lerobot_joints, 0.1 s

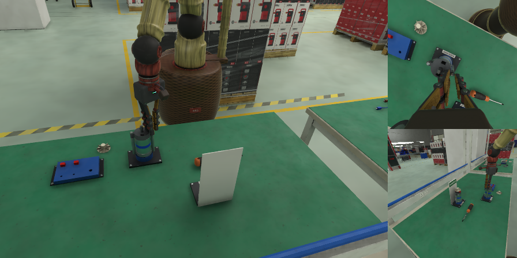R joints 26 12 34 93 0 40 123, 515 -237 151, 0 0 -100, -51 86 0, 13. Torso joints 244. Base. Camera 1233 -266 677, -77 20 -60, 22 98 4
{"j1.pos": 26.1, "j2.pos": 11.9, "j3.pos": 34.4, "j4.pos": 93.3, "j5.pos": 0.0, "j6.pos": 40.3, "j7.pos": 123.2, "grip.pos": 10, "t1.pos": 244.3, "forward.pos": 0.0, "left.pos": 0.0, "turn_left.pos": 0.0}

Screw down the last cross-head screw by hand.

{"j1.pos": 26.0, "j2.pos": 11.4, "j3.pos": 34.5, "j4.pos": 93.8, "j5.pos": -0.1, "j6.pos": 40.1, "j7.pos": 92.9, "grip.pos": 10, "t1.pos": 244.3, "forward.pos": 0.0, "left.pos": 0.0, "turn_left.pos": 0.0}
